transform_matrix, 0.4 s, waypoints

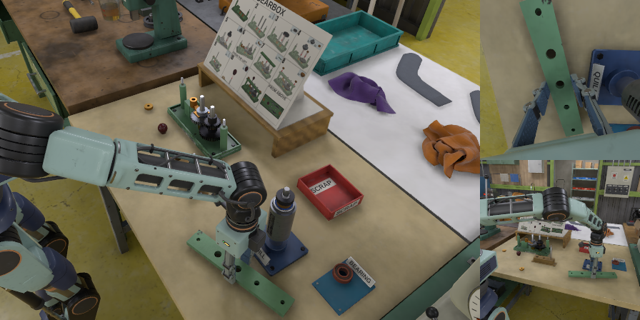R 377 -520 33, 0 0 -100, 98 21 0, 45. Base. Camera 65 -837 826, 48 52 -71, 76 -64 5
matrix: -0.205 0.979 -0.001 0.377 0.979 0.205 -0.005 -0.520 -0.004 -0.002 -1.000 0.033; gripper: 0.045
base: 0.000 0.000 0.000

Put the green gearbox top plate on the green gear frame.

matrix: -0.205 0.979 0.001 0.377 0.979 0.205 -0.006 -0.519 -0.006 -0.001 -1.000 0.181; gripper: 0.036
